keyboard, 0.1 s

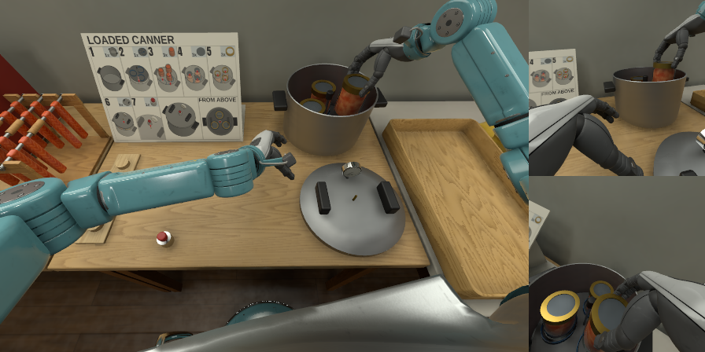R 250 329 531, -34 94 -2, -9 -2 100, 68, tips 16 5 124, 24 88 125, 6 88 125. L 52 421 346, 59 78 19, 19 9 -98, 88, tips 16 5 125, 23 -98 126, 7 -98 126. Base. Camera 1322, 0 82 57, 100 0 0

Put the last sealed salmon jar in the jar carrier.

R> f15 x15
